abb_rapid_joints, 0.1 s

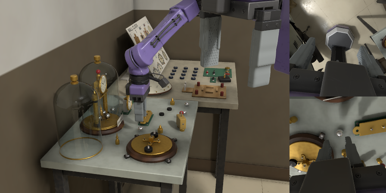R joints 128 85 23 105 -74 -72 78, 401 -466 65, 0 0 -100, -63 -78 0, 33. L joints 142 19 46 81 -8 -99 69, 530 125 415, 0 0 -100, 0 -100 0, 94. Torso joints 819. Base. Camera 836 473 551, -40 -84 -37, -90 44 -2
T_ROB_R: MoveAbsJ [128.5,85.1,22.9,104.7,-74.3,-72.3,78.1], vmax, fine, tool0;
T_ROB_R: g_MoveTo 32.6;
T_ROB_L: MoveAbsJ [142.2,19.0,45.6,81.5,-8.1,-99.1,69.1], vmax, fine, tool0;
T_ROB_L: g_MoveTo 94.0;
Set_torso [819.1];
Set_base [0.0,0.0,0.0];

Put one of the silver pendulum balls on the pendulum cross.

T_ROB_R: MoveAbsJ [125.1,82.2,21.7,102.5,-75.0,-66.4,75.9], vmax, fine, tool0;
T_ROB_L: MoveAbsJ [142.3,19.0,45.6,81.6,-8.1,-99.0,69.2], vmax, fine, tool0;
Set_base [-0.2,0.0,0.0];
